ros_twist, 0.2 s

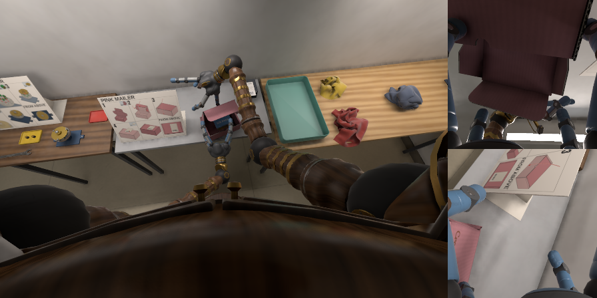R 724 115 254, 1 70 -71, 100 -4 -3, 139, tips 0 -80 179, 146 0 158, 0 79 179, -153 -1 151. L 580 5 138, 100 5 7, 2 71 -70, 191, tips 0 106 178, 107 0 178, 0 -105 179, -105 0 179. Base. Camera 92 -3 1043, 37 -2 -93, -6 -100 0

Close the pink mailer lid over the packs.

right_twist: {linear: {x: -0.006, y: 0.003, z: -0.002}, angular: {x: 0.00, y: 0.00, z: 0.00}}
right_gripper: {position: 0.139}
right_thumb: {thumb_x: 0.000, thumb_y: 0.000, thumb_z: 0.000}
right_index: {index_x: 0.000, index_y: 0.000, index_z: 0.000}
right_middle: {middle_x: 0.000, middle_y: 0.000, middle_z: 0.000}
right_ring: {ring_x: 0.000, ring_y: -0.002, ring_z: 0.005}
left_twist: {linear: {x: 0.028, y: -0.009, z: 0.019}, angular: {x: 0.03, y: 0.35, z: 0.02}}
left_gripper: {position: 0.189}
left_thumb: {thumb_x: 0.000, thumb_y: 0.000, thumb_z: 0.000}
left_index: {index_x: 0.000, index_y: 0.000, index_z: 0.000}
left_middle: {middle_x: 0.000, middle_y: 0.000, middle_z: 0.000}
left_ring: {ring_x: 0.000, ring_y: 0.000, ring_z: 0.000}
cmd_vel: {linear: {x: 0.000, y: 0.000}, angular: {z: 0.00}}
